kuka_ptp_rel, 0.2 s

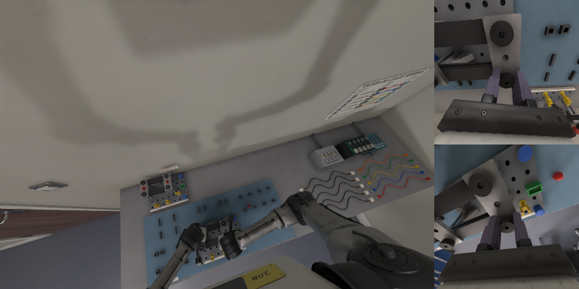R joints 16 23 -101 106 12 -81 -66, 92 -36 143, 0 0 -100, -27 -96 0, 25. L joints -15 22 -49 108 3 -82 37, 164 103 143, 0 0 -100, 27 96 0, 25. Torso joints 744. Base. Camera 218 -19 1011, 41 -13 -90, -30 -95 0

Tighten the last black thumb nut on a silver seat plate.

R: PTP_REL {A1 -6.21, A2 0.46, A3 7.64, A4 -0.21, A5 -3.06, A6 -0.95, A7 16.24}
R: GRIP(0.5)
L: PTP_REL {A1 5.25, A2 3.44, A3 -7.26, A4 -0.05, A5 2.95, A6 0.91, A7 -15.79}
L: GRIP(0.0)
